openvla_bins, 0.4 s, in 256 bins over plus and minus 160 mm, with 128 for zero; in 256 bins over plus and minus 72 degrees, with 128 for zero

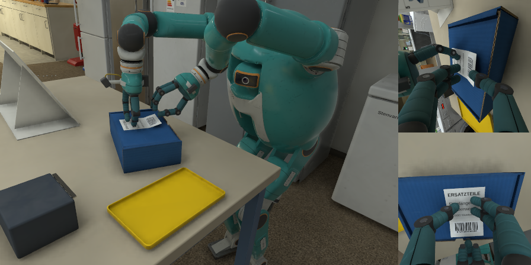R -199 -40 837, -9 89 45, -40 -45 80, 20, tips 0 -18 145, 12 19 147, -12 18 147. L -124 -71 863, -77 64 -2, 51 64 57, 15, tips 0 17 145, 12 -15 147, -12 -15 146. Base. Camera 443, 7 -89 -45

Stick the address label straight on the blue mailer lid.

128 128 128 128 128 128 51 128 126 129 128 128 128 128 128 128 131 128 129 128 130 126 30 128 128 128 128 128 128 128 128 128 128 128 128
